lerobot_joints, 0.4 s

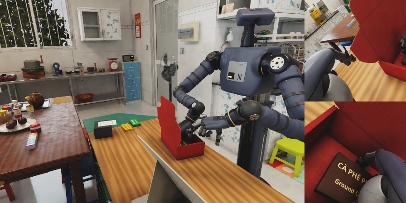R joints 48 17 -82 98 13 -89 88, 497 -7 759, 0 0 -100, 98 -17 0, 81, tips 15 -1 125, 23 96 126, 6 96 125, -10 43 56, -22 42 51. L joints 20 37 -7 105 72 -69 -24, 544 219 911, 14 -30 -94, -70 65 -31, 96, tips 15 12 123, 24 -106 124, 6 -107 125, -10 -40 66, -21 -39 60. Torso joints 678. Base. Camera 1054 769 1299, -42 -86 -29, -89 45 -3
{"right_j1.pos": 48.2, "right_j2.pos": 17.2, "right_j3.pos": -81.8, "right_j4.pos": 98.0, "right_j5.pos": 13.0, "right_j6.pos": -88.7, "right_j7.pos": 88.2, "right_grip.pos": 85, "right_thumb_x.pos": 14.6, "right_thumb_y.pos": -0.5, "right_thumb_z.pos": 124.7, "right_index_x.pos": 23.3, "right_index_y.pos": 95.7, "right_index_z.pos": 125.6, "right_middle_x.pos": 6.3, "right_middle_y.pos": 95.7, "right_middle_z.pos": 125.4, "right_ring_x.pos": -10.0, "right_ring_y.pos": 43.2, "right_ring_z.pos": 56.0, "right_little_x.pos": -22.1, "right_little_y.pos": 41.7, "right_little_z.pos": 50.6, "left_j1.pos": 19.8, "left_j2.pos": 37.4, "left_j3.pos": -7.5, "left_j4.pos": 104.8, "left_j5.pos": 71.9, "left_j6.pos": -68.5, "left_j7.pos": -23.7, "left_grip.pos": 100, "left_thumb_x.pos": 15.5, "left_thumb_y.pos": 11.9, "left_thumb_z.pos": 122.7, "left_index_x.pos": 23.9, "left_index_y.pos": -105.8, "left_index_z.pos": 124.3, "left_middle_x.pos": 6.0, "left_middle_y.pos": -106.5, "left_middle_z.pos": 125.4, "left_ring_x.pos": -9.6, "left_ring_y.pos": -40.5, "left_ring_z.pos": 66.1, "left_little_x.pos": -21.4, "left_little_y.pos": -39.5, "left_little_z.pos": 59.5, "t1.pos": 678.1, "forward.pos": 0.0, "left.pos": 0.0, "turn_left.pos": 0.0}

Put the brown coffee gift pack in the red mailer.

{"right_j1.pos": 48.2, "right_j2.pos": 17.2, "right_j3.pos": -81.8, "right_j4.pos": 98.0, "right_j5.pos": 13.0, "right_j6.pos": -88.7, "right_j7.pos": 88.2, "right_grip.pos": 93, "right_thumb_x.pos": 15.8, "right_thumb_y.pos": -4.4, "right_thumb_z.pos": 124.5, "right_index_x.pos": 23.4, "right_index_y.pos": 99.6, "right_index_z.pos": 125.6, "right_middle_x.pos": 6.3, "right_middle_y.pos": 100.3, "right_middle_z.pos": 125.4, "right_ring_x.pos": -10.1, "right_ring_y.pos": 42.8, "right_ring_z.pos": 56.9, "right_little_x.pos": -21.7, "right_little_y.pos": 41.7, "right_little_z.pos": 50.6, "left_j1.pos": 19.7, "left_j2.pos": 37.4, "left_j3.pos": -7.4, "left_j4.pos": 104.8, "left_j5.pos": 71.9, "left_j6.pos": -68.5, "left_j7.pos": -23.7, "left_grip.pos": 100, "left_thumb_x.pos": 15.5, "left_thumb_y.pos": 11.9, "left_thumb_z.pos": 122.7, "left_index_x.pos": 23.5, "left_index_y.pos": -106.6, "left_index_z.pos": 123.9, "left_middle_x.pos": 6.8, "left_middle_y.pos": -107.2, "left_middle_z.pos": 125.3, "left_ring_x.pos": -9.6, "left_ring_y.pos": -40.6, "left_ring_z.pos": 65.5, "left_little_x.pos": -21.0, "left_little_y.pos": -39.6, "left_little_z.pos": 58.9, "t1.pos": 678.1, "forward.pos": 0.0, "left.pos": 0.0, "turn_left.pos": 0.0}
